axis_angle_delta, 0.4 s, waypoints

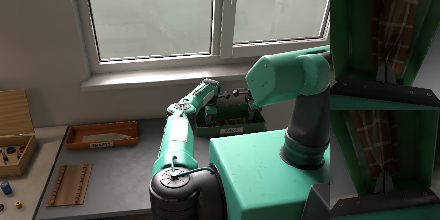R 784 -251 49, 10 1 -100, 99 -4 10, 2. L 794 -33 42, 10 0 -100, -99 4 -10, 3. Base. Camera -316 307 829, 85 -10 -52, -14 -99 -4

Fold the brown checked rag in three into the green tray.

right position: -0.1 -0.1 0.0; rotation: 0.29 0.93 0.22 0.4; gripper: 0.0
left position: -0.2 -0.1 0.1; rotation: 0.16 0.98 0.15 0.4; gripper: 0.5
base: 0.0 -0.1 0.0
